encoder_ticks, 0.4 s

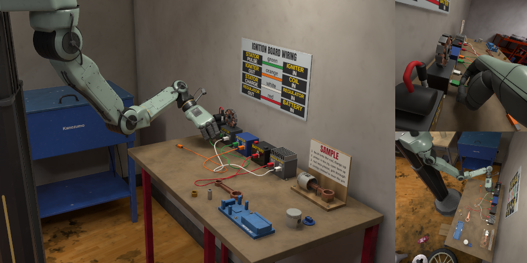R joints -43 32 71 -51 -104 117, 645 275 24, 42 -4 -90, 17 -98 13, 0, tips 20 45 129, 25 65 131, 8 53 90, -13 49 80. Torso joints 564. Base. Camera 217 -1505 734, 18 92 -35, 98 -19 0
1558,2410,2853,1465,867,3382,0,20,45,129,25,65,131,8,53,90,-13,49,80,564,0,0,2048

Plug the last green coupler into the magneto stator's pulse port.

1562,2438,2803,1470,884,3396,0,26,68,115,30,43,116,8,52,83,-13,49,74,564,0,0,2048
